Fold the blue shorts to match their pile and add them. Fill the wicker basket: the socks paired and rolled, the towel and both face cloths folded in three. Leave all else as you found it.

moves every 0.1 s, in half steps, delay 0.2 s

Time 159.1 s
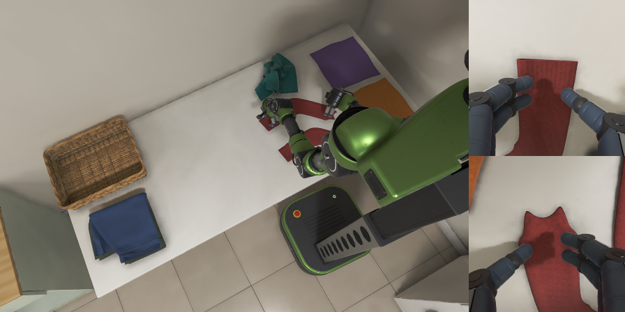C569 R610877460500600500463500407033t500474646i512524646m488525647e660790385 L533877447500600500441500581033t500526646i512476646m488475647e563788356

R500524498 L500522498
R500518498 L500518500
R500510498
hold
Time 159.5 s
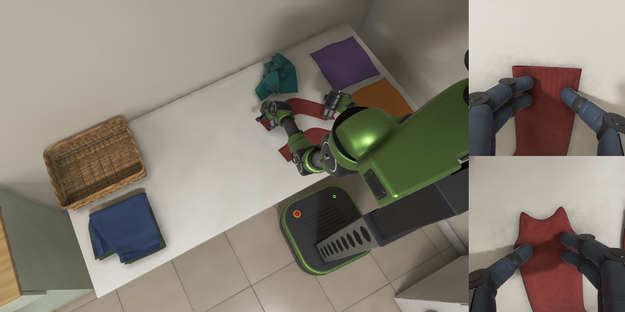C569 R610882460500600500462500407033t500474646i512524646m488525647e658790387 L532882447500600500441500581033t500525646i512476646m488475647e562787358

L502506496500500500500
Ri500501501 Lt500502500
hold
Li500499501
Rt500505500i500496500m500496500 Lt500496501i500504501m500504501
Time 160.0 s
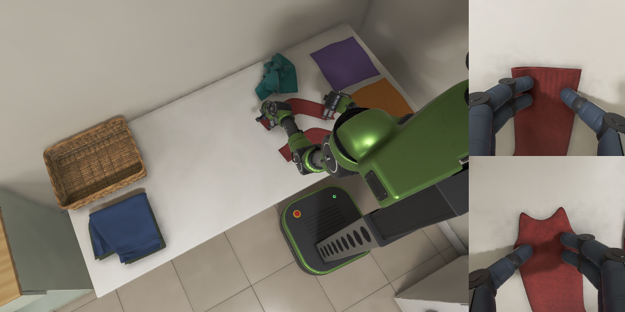C569 R609882460500600501463501407033t500474645i512524646m488524646e658790388 L532882447500600500441500581033t500525645i512476646m488476646e562787359

hold
Rt500505500i500496500m500496500 Lt500496500i500505500m500504500
Rt500505500i500496500m500496500 Lt500494500i500505500m500505500
Rt500505500i500496500m500496500 Lt500494500i500505500m500505500
Rt500504500 Li500505500m500505500
